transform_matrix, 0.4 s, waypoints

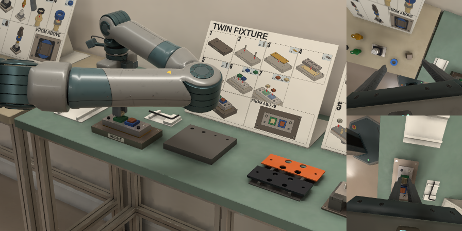R 376 -397 73, 0 0 -100, 91 -42 0, 20. L 672 37 284, 0 0 -100, 0 -100 0, 128. Camera -1098 -820 817, 88 16 -45, 17 -98 -1
right matrix: 0.418 0.908 -0.004 0.376 0.908 -0.418 0.000 -0.397 -0.002 -0.004 -1.000 0.073; gripper: 0.020
left matrix: 1.000 0.000 -0.002 0.672 0.000 -1.000 0.002 0.037 -0.002 -0.002 -1.000 0.284; gripper: 0.128

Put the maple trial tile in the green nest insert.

right matrix: 0.418 0.908 -0.004 0.376 0.908 -0.418 0.000 -0.397 -0.002 -0.003 -1.000 0.061; gripper: 0.000
left matrix: 1.000 0.000 -0.001 0.672 0.000 -1.000 0.001 0.037 -0.001 -0.001 -1.000 0.284
